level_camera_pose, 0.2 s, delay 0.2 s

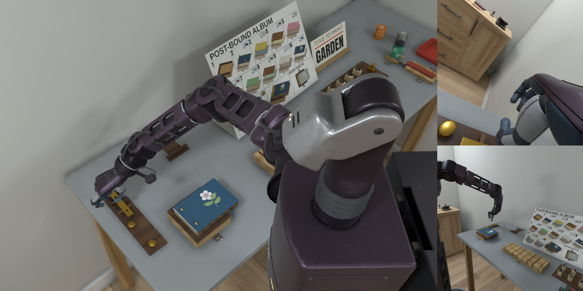R -301 1027 653, -15 98 -14, -86 -20 -46, 16, tips 14 19 91, 14 59 92, 5 37 63, -8 34 56, -18 33 50. Base. Camera 1895, 0 77 64, 100 0 0
R425757413485598486414480454016t500500500i500500500m500500500r500500500l500500500 B500500500

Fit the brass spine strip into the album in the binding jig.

R429763421498600498423497436016r500499499
